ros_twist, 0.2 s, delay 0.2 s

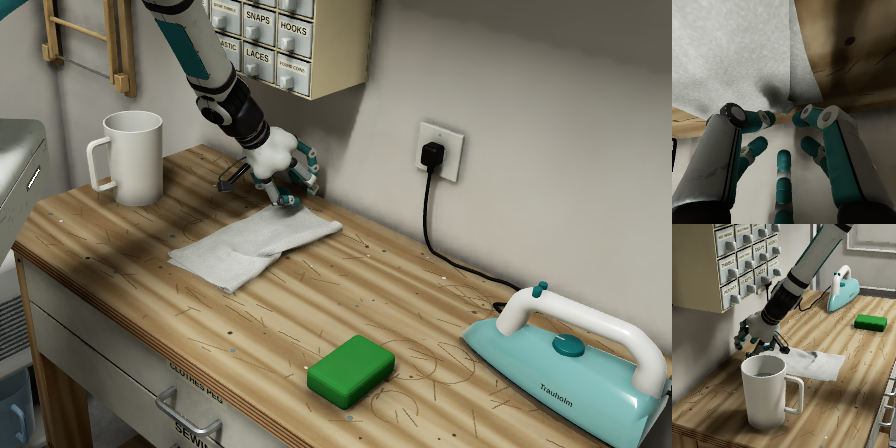R 493 600 49, 53 32 -79, 30 80 52, 43, tips 0 -30 146, 28 -9 147, 17 24 147, -17 24 147, -28 -9 147. Camera 412 -636 676, 11 86 -49, 99 -9 7

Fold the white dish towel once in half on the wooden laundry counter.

twist: {linear: {x: 0.008, y: 0.015, z: -0.032}, angular: {x: 0.00, y: 0.00, z: 0.00}}
gripper: {position: 0.042}
thumb: {thumb_x: 0.000, thumb_y: 0.000, thumb_z: 0.000}
index: {index_x: 0.000, index_y: 0.000, index_z: 0.000}
middle: {middle_x: 0.000, middle_y: 0.000, middle_z: 0.000}
ring: {ring_x: 0.000, ring_y: 0.000, ring_z: 0.000}
little: {little_x: 0.000, little_y: 0.000, little_z: 0.000}
